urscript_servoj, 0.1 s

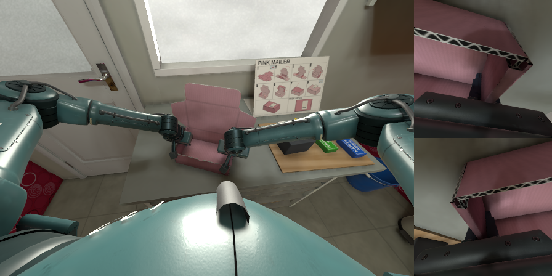R joints 86 17 -117 102 53 -69 106, 468 -55 31, 42 -8 -90, 13 99 -2, 13. L joints 87 39 -118 102 54 -51 73, 507 172 21, 40 -5 -91, 13 99 0, 9. Torso joints 428. Base. Head 7 49. Camera 103 10 534, 66 9 -75, 13 -99 0
servoj([1.5070, 0.3015, -2.0417, 1.7715, 0.9286, -1.2111, 1.8421]) # right
rq_move(225) # right
servoj([1.5137, 0.6861, -2.0680, 1.7750, 0.9457, -0.8863, 1.2739]) # left
rq_move(233) # left
set_torso([0.428])
set_base([0.000, 0.000, 0.0000])
set_head([0.1296, 0.8489])

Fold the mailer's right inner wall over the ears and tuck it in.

servoj([1.4744, 0.2893, -2.0626, 1.7352, 0.9083, -1.2071, 1.8342]) # right
rq_move(226) # right
servoj([1.4757, 0.6813, -2.0771, 1.7535, 0.8830, -0.8551, 1.3074]) # left
rq_move(235) # left
set_torso([0.427])
set_base([0.000, 0.000, 0.0005])
set_head([0.1319, 0.8488])
